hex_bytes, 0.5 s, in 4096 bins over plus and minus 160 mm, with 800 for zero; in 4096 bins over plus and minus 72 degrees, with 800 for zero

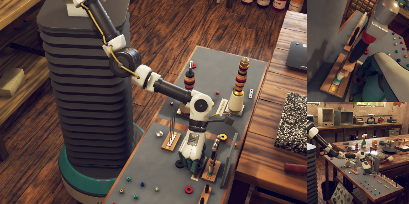R 164 1040 802, 16 98 -8, -45 0 -89, 12, tips 17 26 106, 18 63 108, 6 44 73, -10 40 66, -21 39 59. Base. Camera 1895, 1 67 74, 100 -1 0

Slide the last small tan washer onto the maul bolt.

81F7304EE83D7BD6A0E9A8018068007FE7F28008018017D08017FF7D08018017DD800800800
